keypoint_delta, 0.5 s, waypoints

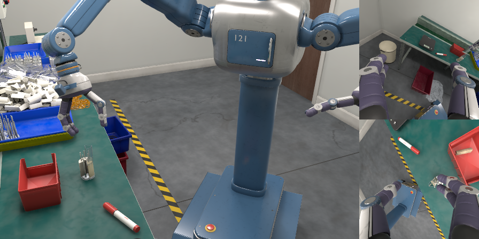R -256 473 859, 28 92 -27, -95 31 6, 75, tips 0 -47 146, 12 45 147, -12 45 147. L 345 386 666, -77 46 -43, -60 -30 75, 126, tips 0 75 145, 12 -74 147, -12 -74 147. Camera 668, 0 47 88, 100 0 0

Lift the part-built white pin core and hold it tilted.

R497525496431541523469496580t500510499i500491499m500491499 L501502501499497498498496497
